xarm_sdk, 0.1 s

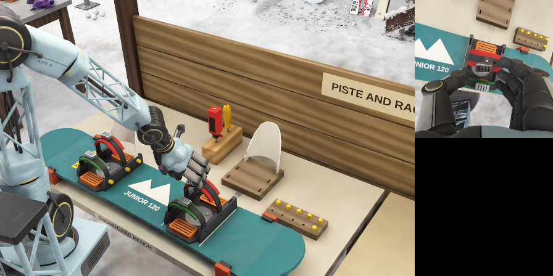R 433 -259 232, 37 -17 -91, -11 -98 14, 57, tips 0 -41 176, 30 39 178, 0 39 178, -30 39 178. Base. Camera -652 -810 1239, 75 33 -58, 36 -93 -6
arm.set_servo_cartesian([433.1, -259.1, 232.2, 171.4, -22.4, -2.9])
arm.set_gripper_position(319)
arm.move_thumb(0.0, -41.1, 175.6)
arm.move_index(30.3, 39.4, 178.1)
arm.move_middle(0.0, 39.3, 178.4)
arm.move_ring(-30.3, 39.2, 178.1)
base.move(0.0, 0.0, 0.0)

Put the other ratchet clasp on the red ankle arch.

arm.set_servo_cartesian([438.6, -262.5, 219.7, 170.7, -22.0, -1.9])
arm.set_gripper_position(320)
arm.move_thumb(0.0, -41.4, 175.6)
arm.move_index(30.3, 39.5, 178.0)
arm.move_middle(0.0, 39.5, 178.3)
arm.move_ring(-30.3, 38.9, 178.0)
